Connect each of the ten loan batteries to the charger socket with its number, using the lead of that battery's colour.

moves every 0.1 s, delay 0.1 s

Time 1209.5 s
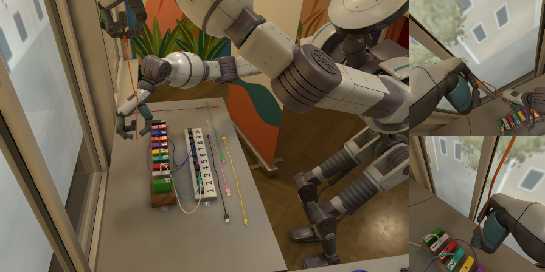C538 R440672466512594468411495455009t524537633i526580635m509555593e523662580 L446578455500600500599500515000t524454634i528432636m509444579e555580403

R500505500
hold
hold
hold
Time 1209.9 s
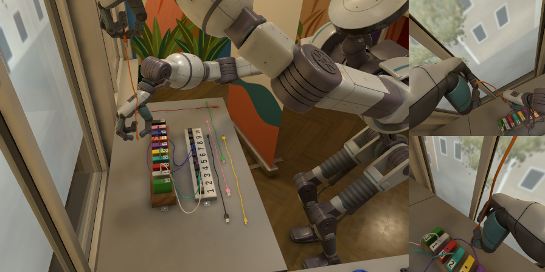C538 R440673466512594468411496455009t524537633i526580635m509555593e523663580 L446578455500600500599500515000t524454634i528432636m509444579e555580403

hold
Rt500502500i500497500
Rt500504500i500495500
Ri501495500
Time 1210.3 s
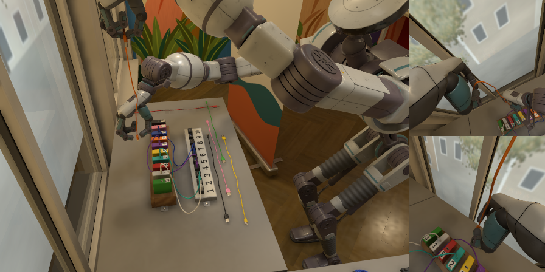C538 R440673466512594468411495455008t524538633i526578635m509555593e523663580 L446578455500600500599500515000t524454634i528432636m509444579e555580403

Rt500503500i501495500
Rt500503500i501495500
Ri500495500
Rt500503500i500495500
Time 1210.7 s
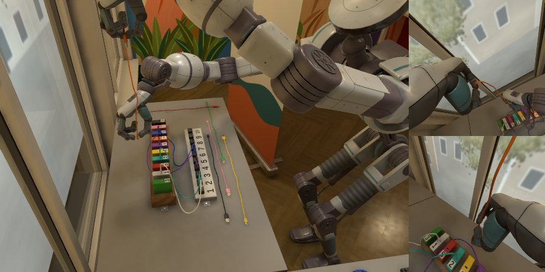C538 R440673466512594468411495455001t524542633i527572635m509555593e523663580 L446578455500600500599500515000t524454634i528432636m509444579e555580403

Rt500504500i500495500
Rt500504500i501495500
Rt500500499i500499500
Rt501507495i501493495m500500498
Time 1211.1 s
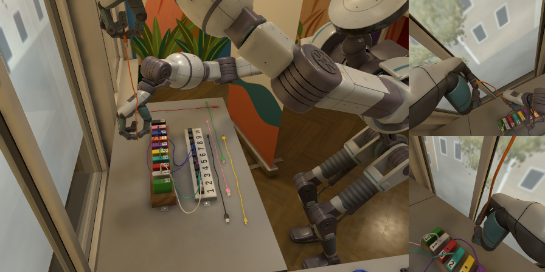C538 R440673466512594468411495455000t524545634i527567636m509555593e523663580 L446578455500600500599500515000t524454634i528432636m509444579e555580403

Rt502516490i503485489m500499496
Rt504523486i505479485
Rt504522488m500500496
Rt504523488m500500496
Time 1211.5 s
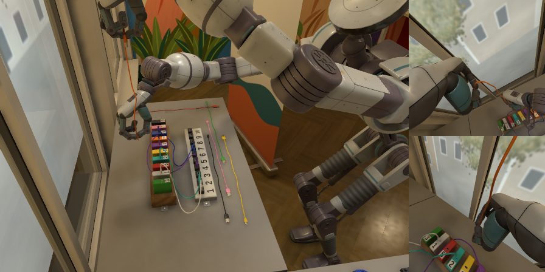C538 R440673466512594468411495455000t524546632i528567635m509554589e523663580 L446578455500600500599500515000t524454634i528432636m509444579e555580403

Ri505479485m500500496
Ri505478485m500500496
Rt504523486i505477484m500500496
hold
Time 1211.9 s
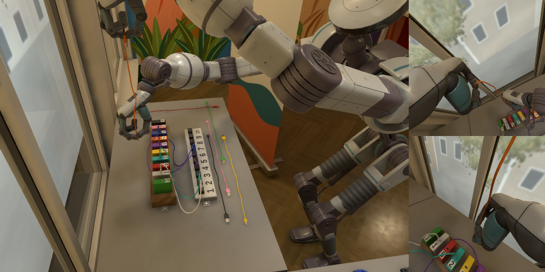C538 R440673466512594468411495455000t523547633i527567636m509554584e523663580 L446578455500600500599500515000t524454634i528432636m509444579e555580403

R502497504500501500500m500500496 L499507498501500500500
R505492513500504500500 L497522494503499501500
R508488522500507500500 L495537489506497502500
R511487529499510500500t504524486m500501498 L493547486508497503500
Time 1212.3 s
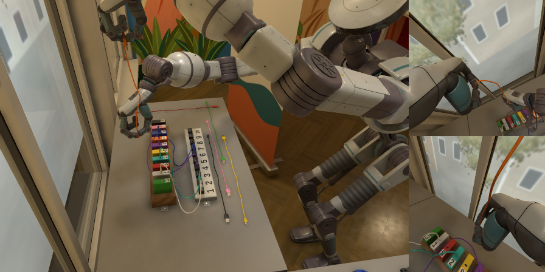C538 R442671470510594467409495458000t524546633i528567636m509554580e524663585 L445584454499600503599501516000t524454634i528432636m509444579e556587397

R513488533499512500500 L493551485508497503500e508537468
R512493534500514500500 L493553485508497503500t503478487i505523482e509536470
R512500533500514500500 L494552486508496503500e509536473
R512508532500514500500e507505516 L493553486509496503500e510538474
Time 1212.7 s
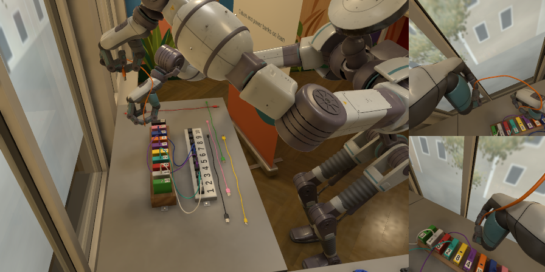C538 R446667483503594465403494476000t524547633i528567636m509555578e528665598 L442606448494599514598503522000t524454634i528432636m509444579e559603385

R512516531500513500500e515509528 L493554486509497503500e511537476
R511524528499511500500e517511528 L493554486508497503500e512536478
R509528525499509500500e517514524 L494553487507497503500e512535481
R508529520500507499500e514514517 L494550489507497503500e512533484
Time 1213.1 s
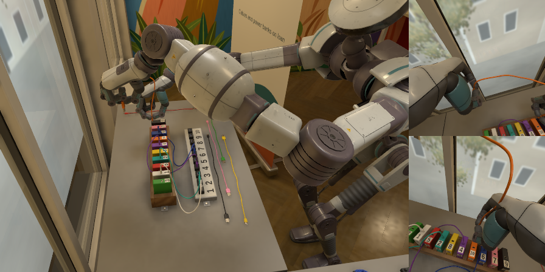C538 R451674496496593464400493494000t524547633i528567636m509555578e535670610 L439628443488596525596505527000t524454634i528432636m509444579e564618376

R506526516501505499500 L495544489507497503500e511529486
R504520511500503499500 L496534491505498502500e509522490
R502513507500502500500 L498523494503499501500e506514494
R501506503 L499510498
